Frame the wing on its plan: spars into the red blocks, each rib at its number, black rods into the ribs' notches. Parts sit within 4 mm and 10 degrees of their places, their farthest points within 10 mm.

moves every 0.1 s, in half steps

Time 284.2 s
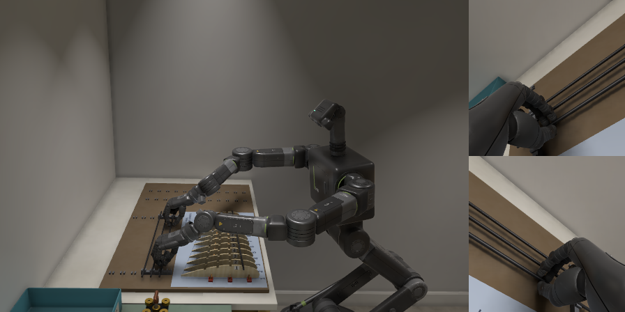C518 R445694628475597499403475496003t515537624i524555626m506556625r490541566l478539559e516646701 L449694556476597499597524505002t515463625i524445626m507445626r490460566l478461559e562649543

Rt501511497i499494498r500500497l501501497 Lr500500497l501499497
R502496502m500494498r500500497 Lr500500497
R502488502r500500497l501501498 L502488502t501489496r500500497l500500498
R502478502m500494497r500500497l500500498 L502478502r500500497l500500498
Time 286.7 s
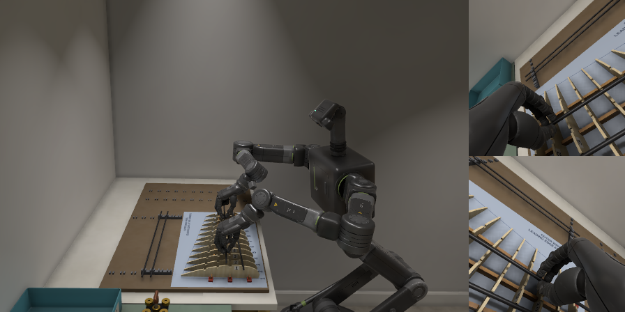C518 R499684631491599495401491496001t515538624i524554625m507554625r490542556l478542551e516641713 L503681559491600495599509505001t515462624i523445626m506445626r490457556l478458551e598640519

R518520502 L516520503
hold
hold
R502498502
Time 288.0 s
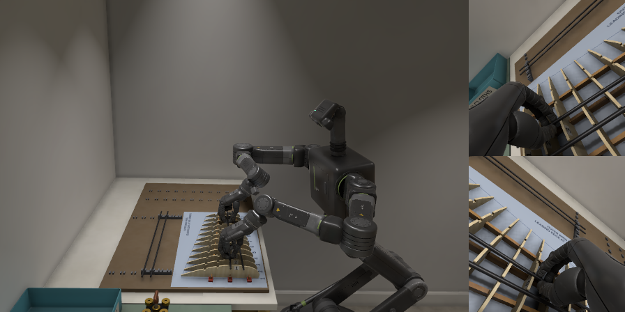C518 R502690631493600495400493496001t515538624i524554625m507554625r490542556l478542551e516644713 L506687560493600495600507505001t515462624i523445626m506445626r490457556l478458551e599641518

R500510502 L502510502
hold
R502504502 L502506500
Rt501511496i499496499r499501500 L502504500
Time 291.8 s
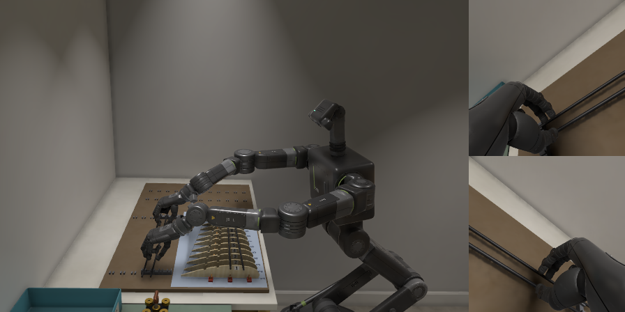C518 R439688617476597499403476495014t515532624i524561625m507561625r490540566l478540559e518643686 L442688556477597498597524506014t515468625i524438626m506439626r490460566l478461559e556646550

hold
R501510504 L503508503500502500500
R501520504 L505520503
R503530505498502502500 L505528503502502500500
R502524502 L503526503
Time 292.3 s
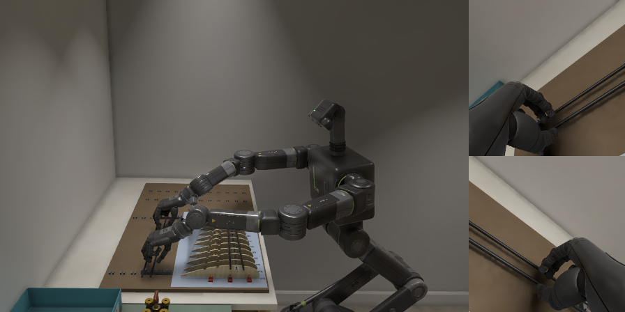C518 R439692617476597499403476495014t515532624i524561625m507561625r490540566l478540559e518645686 L443692556477597499597523505014t515468625i524438626m506439626r490460566l478461559e556648550

R503516503 L502514502
R502504502500500500500
hold
L503498503
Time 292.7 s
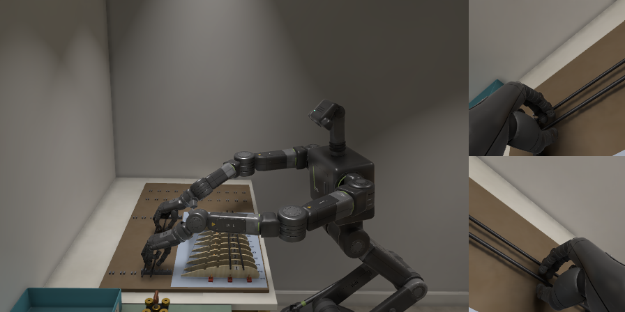C518 R439694617476597499403476495014t515532624i524561625m507561625r490540566l478540559e519646686 L442694556476597499597524505014t515468625i524438626m506439626r490460566l478461559e556649550

L503498503
Rt500504500i500496500m499496500 Lt500494500i500506500m500506500
hold
Rt500504500i500496500m500496500 Lt500494500i500506500m500506500
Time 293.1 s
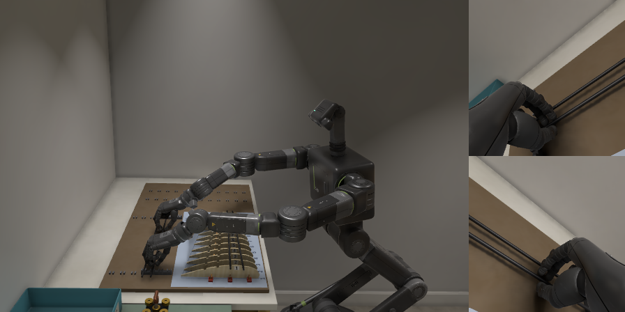C518 R439694617476597499403476495008t515535624i524558625m506558625r490540566l478540559e519646686 L442694556476597499597524505006t515464625i524443626m506443626r490460566l478461559e556649550

Rt500504500i500495500m500496500 Lt500495500i500507500m500506500
Rt500504500m500496500 Lt500498499i500502499m500502499
Rt500499500i500495500m500496500 Lt500494497i499504497m500504497r500500499l501500499
Rt500503499i499499499m500499499 Lt501489496i498505497m500505496r500500497l501500497
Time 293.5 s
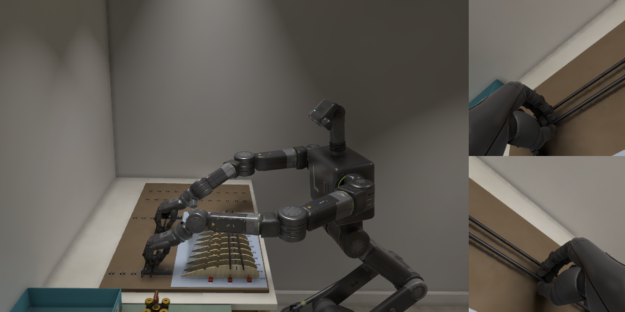C518 R439694617476597498403476495003t515536625i524555626m506555626r490540566l478540559e519646686 L442694556476597499597524505003t515462624i524445626m506445626r490459566l479461559e556649550

Rt501508497i499497498m500498498r500500498l501500499 Lt501488496i498506498m500506497
Rt501513496i499496498m500497498r500500497l501500497 Lr500500497l501500497
Lr500500497l501499497
R502492502i499495498m499496498r500500497l500500498 L503492503
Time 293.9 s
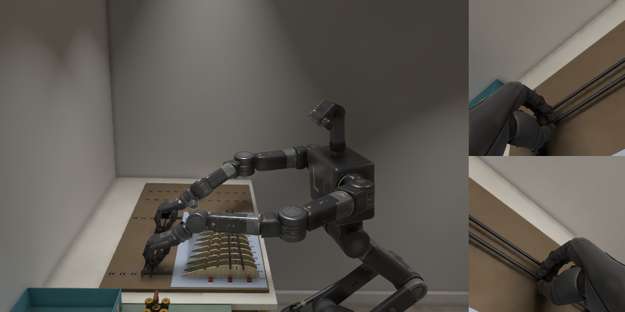C518 R439694617476597499403476495001t515539624i524555625m507555625r490540563l479540556e519646686 L442694556476597499597524505001t515461624i523445626m507445626r490460561l479461555e556649550

R502482502t501510497i498494498m499495498r500500497l500500498 L503482503r500500497l500500498
R502472502l500500498 L503472503m499506497l500500498
R503468503r500500497l501501498 L503466503i499506497r500499497
R503474503 L502470502
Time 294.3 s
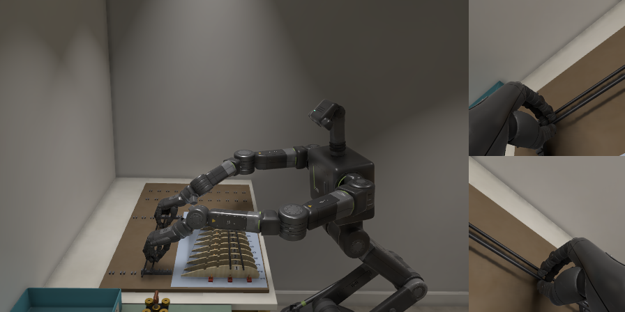C518 R439690617476597498403476495001t515538624i523555625m506555625r490540559l479540554e518644686 L443689556476597499597524505001t515461624i524445625m506445625r490459558l479460553e556647550

R501484504i499495498r500501497l500501498 Lr500499498l500499499
hold
hold
Rr499501499l500501498 Li499506498r499499499l500499499
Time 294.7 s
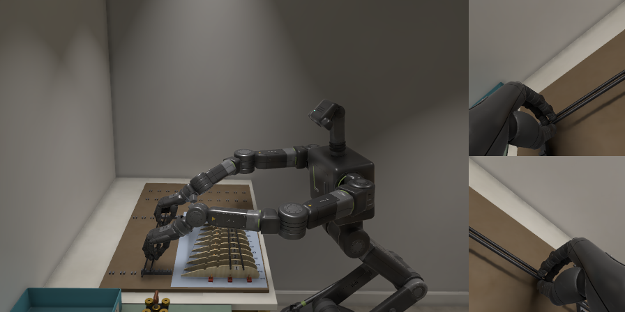C518 R439689617476597498403476495001t515538624i523555625m506555625r490541557l479541552e518643686 L442688556476597499597524505001t515461624i524445625m506445625r490459557l479460552e556647550

hold
R503496503
R505496503r500502499 L505496503
R518492504 L520492504498500500500
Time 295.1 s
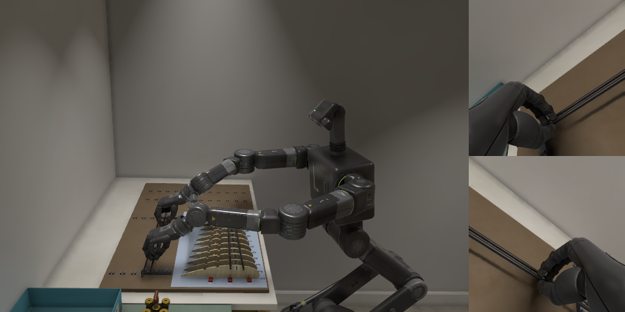C518 R439688617476597498403476495001t515538624i523555625m506555625r490542556l478542551e518643687 L442688556476597499597524505001t515461624i524445625m506445625r490458556l478459551e556647550

R536488506500500498500 L536486504498500498500
R562480505499500494500 L562474505499502496500e540480447
R587474507498502491500e493492541 L583468506500502492500e555474438
R609470508498502489500 L605464509498502489500e566472433
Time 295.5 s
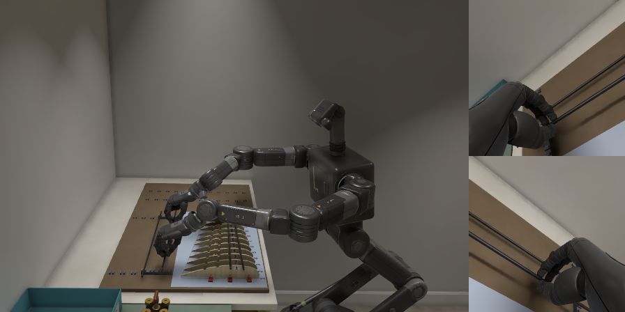C518 R449686618479598498402479496001t515538624i523555625m506555625r490543556l478542550e517641693 L452685556479598499598521504001t515461624i524445625m506445625r490458556l478459551e563643540

R621470510498502489500 L616466511498502489500e574478434
R627478509499502487500 L623472511498502489500e575482439
R631490510499502487500 L625484511499502487500e578486445
R627502509499502487500 L623496511497502485500e576492453
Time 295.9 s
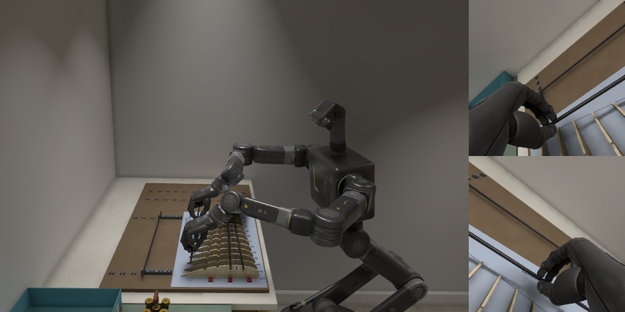C518 R475682619486599497401486498001t515538624i523555625m506555625r490543556l478542550e516640700 L477680558486599497599514503001t515461624i524445625m506445625r490458556l478459551e578640528

R621510510499502487500 L617504509497504487500e572494461
R605516509499502487500 L601510508498504489500
R583520506498502489500 L576514507500502492500
R550522505 L548520506
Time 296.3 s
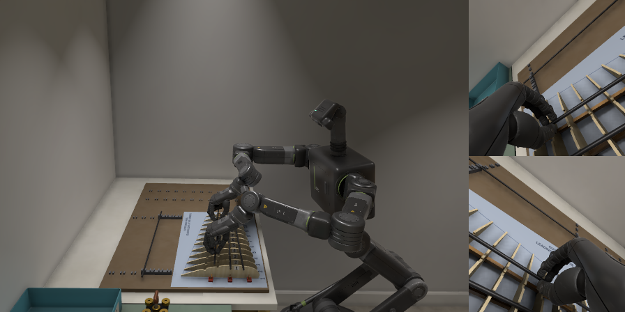C518 R494685620492600496400492499001t515538624i523555625m506555625r490543556l478542550e516641702 L495683559492600496600508501001t515461624i524445625m506445625r490458556l478459551e591639522

R526524504 L523522505
R510516502 L507514504
L503504503500500498500
L502498502
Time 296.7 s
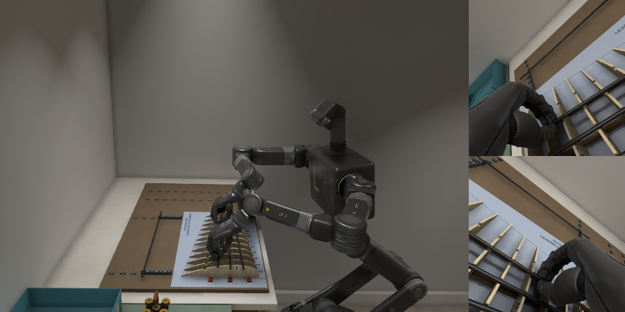C518 R495688621493600496400493499001t515538624i523555625m506555625r490543556l478542550e516643702 L497685559493600496600507501001t515461624i524445625m506445625r490458556l478459551e593640521

R502496502
hold
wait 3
Rt500510496 L500498502
hold
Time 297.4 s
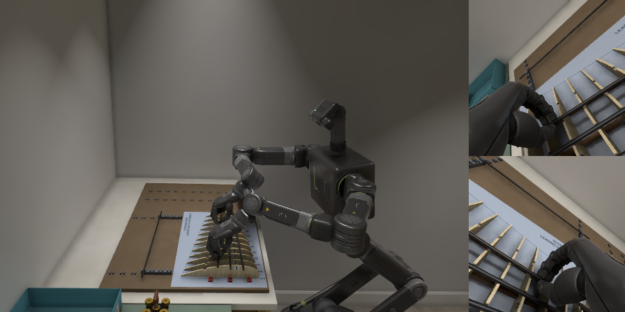C518 R495688621493600496400493499001t515538624i523555625m506555625r490543556l478542550e516643702 L497685559493600497600507501001t515461624i524445625m506445625r490458556l478459551e593640521

hold
hold
hold
R502502502 L502500500
R502506500 L502504500
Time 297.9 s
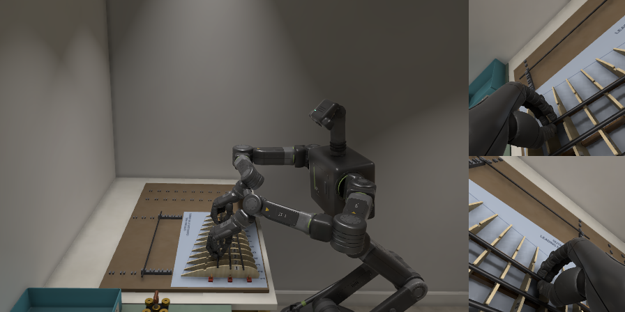C518 R495688621493600496400493499001t515538624i523555625m506555625r490543556l478542550e516643702 L497686559493600497600507501001t515461624i524445625m506445625r490458556l478459551e592641521

R502510500 L502508500498500500500
R500510502 L502510500
R500510502 L502508502
R501510504 L502508502
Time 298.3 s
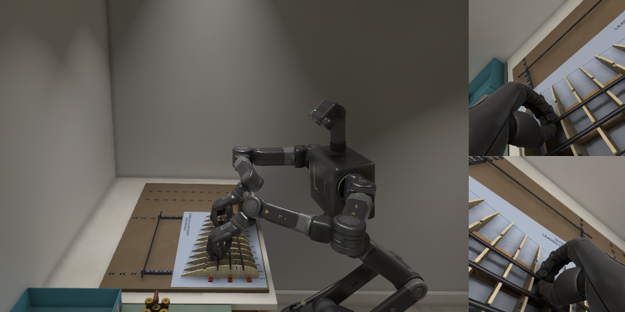C518 R495691620493600496400493499001t515538624i523555625m506555625r490543556l478542550e516644702 L497688559493600496600507501001t515461624i524445625m506445625r490458556l478459551e592641521

R503510503 L502508502
R503510503 L503510503t502490496r500499499
R502506502
L502506502500500498500
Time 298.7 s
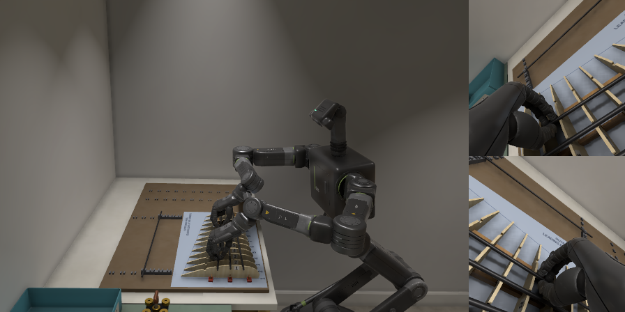C518 R495691620493600496400493499001t515539624i523555625m506555625r490543556l478542550e516645702 L497688559493600496600507501001t515461624i524445625m506445625r490457556l478459551e592642521

R502502502 L502504502
hold
hold
hold
